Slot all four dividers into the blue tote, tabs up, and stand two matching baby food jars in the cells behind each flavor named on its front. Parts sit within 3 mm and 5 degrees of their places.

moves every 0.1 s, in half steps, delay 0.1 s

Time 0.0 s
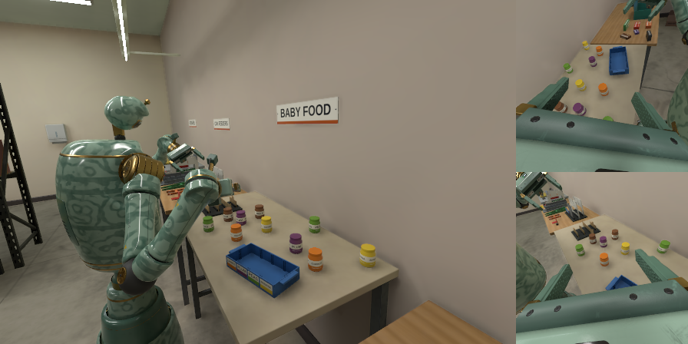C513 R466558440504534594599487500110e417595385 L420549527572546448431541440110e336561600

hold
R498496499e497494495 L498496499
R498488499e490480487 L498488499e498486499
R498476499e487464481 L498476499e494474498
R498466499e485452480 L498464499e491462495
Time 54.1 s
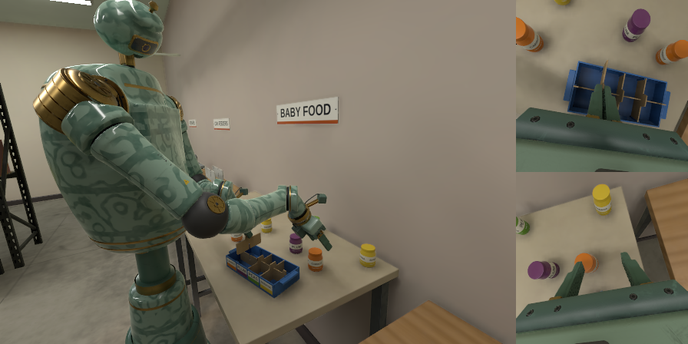C513 R546603429551582526545500411064e471546362 L486604452534588532569499428002e430565497

L498498499
hold
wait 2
L499516502502502501500
L497532500
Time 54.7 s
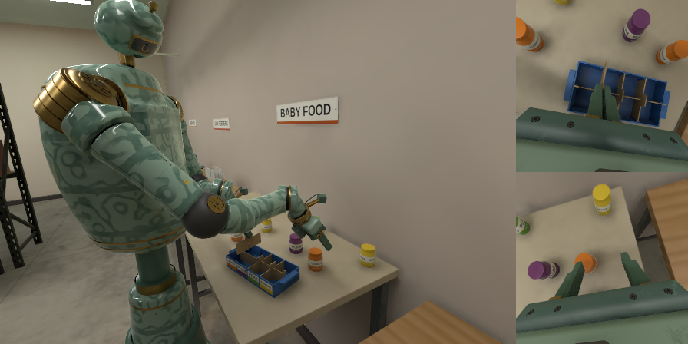C513 R546603429551582526545500411064e471546362 L486604452534588532570499428002e430565496

L498532499
L500526500
L499526502
L497530500
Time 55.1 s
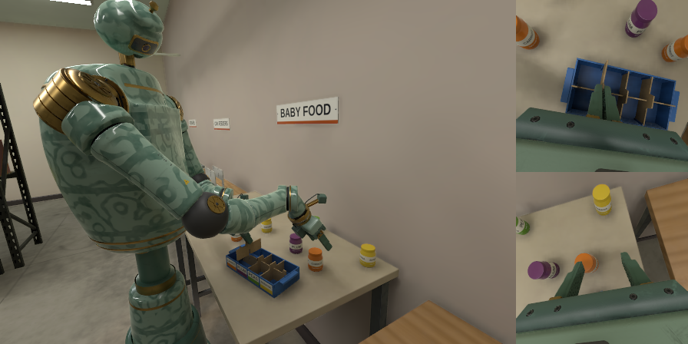C513 R546603429551582526545500411064e471546362 L486611452534588532569500428002e432564498

L498532499
L500532500
L500532500
L499530502
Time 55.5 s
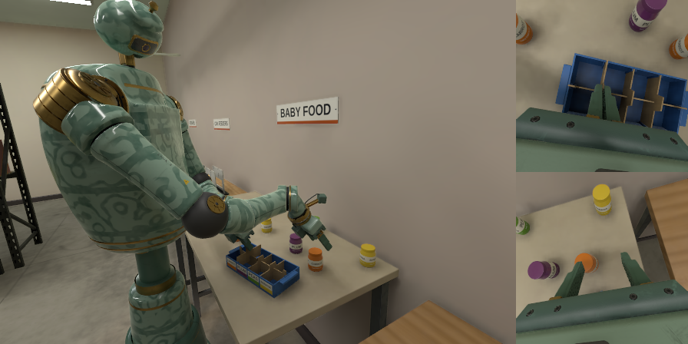C513 R546603429551582526545500411064e471546362 L486618452534588532569500428002e434563498

L499518502
hold
hold
L498506499502500501514
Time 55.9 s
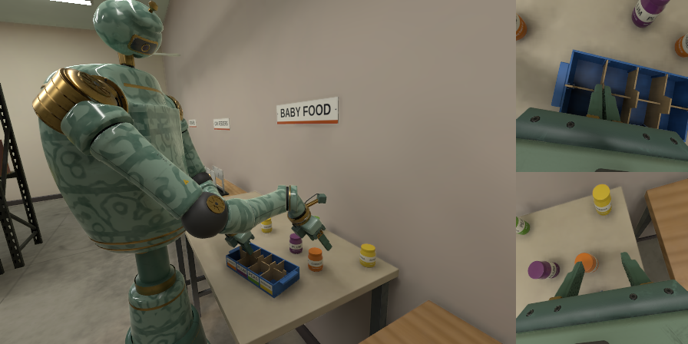C513 R546603429551582526545500411064e471546362 L486621452534588532569499428002e434563498

hold
L499506502500500500500
hold
L500494500
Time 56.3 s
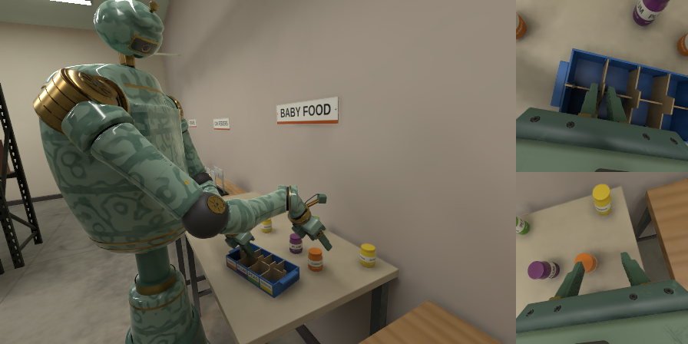C513 R546604429551582526545500411064e471546362 L486622452534588532569500428016e434563498

L500476500
L500456503500502500500
L509450518498514499500
L516456537500528497540e518478569
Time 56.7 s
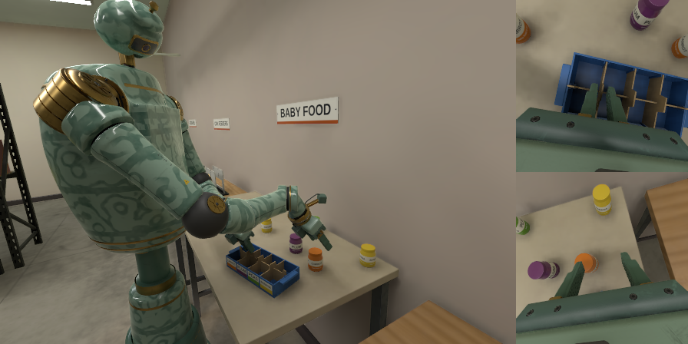C513 R546603429551582526545500411064e471546362 L486617452534588532568500427016e433563499

L522466552500534497540
L527474559500534497540
L527480559501534496512
L525482560501534496500
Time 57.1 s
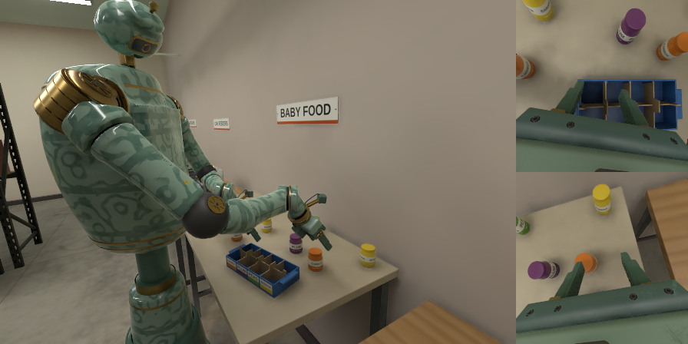C513 R546603429551582526545500411064e471546362 L490609462543588522549498413062e437556516

L527484561502532494500
L527486561502532494500
L526486563502534491500
L525484560502532491500
